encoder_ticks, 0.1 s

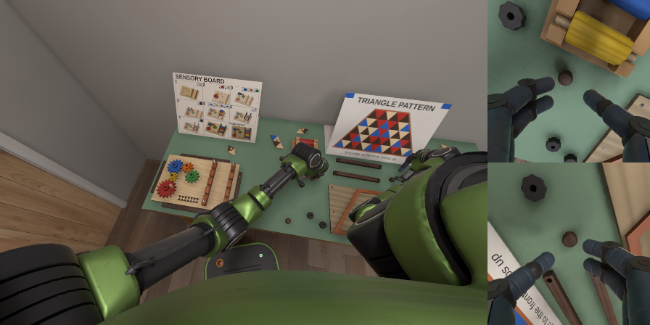R joints 67 26 74 21 -66 147, 346 -766 66, 0 1 -100, -80 60 1, 30, tips 0 -24 146, 12 23 146, -12 23 147. L joints -58 32 63 22 -62 144, 390 -343 68, 0 0 -100, 1 -100 0, 31, tips 0 25 146, 12 -23 147, -12 -24 147. Torso joints 650. Base. Camera 98 -16 838, 48 -8 -88, -16 -99 0
2815,2345,2886,2286,1302,3719,30,0,-24,146,12,23,146,-12,23,147,1388,2417,2768,2301,1348,3686,31,0,25,146,12,-23,147,-12,-24,147,650,0,0,2048

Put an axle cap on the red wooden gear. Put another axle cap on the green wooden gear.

2815,2345,2881,2287,1311,3715,30,0,-24,146,12,23,147,-12,23,147,1388,2417,2768,2300,1347,3686,31,0,25,145,12,-24,147,-12,-24,147,650,0,0,2048
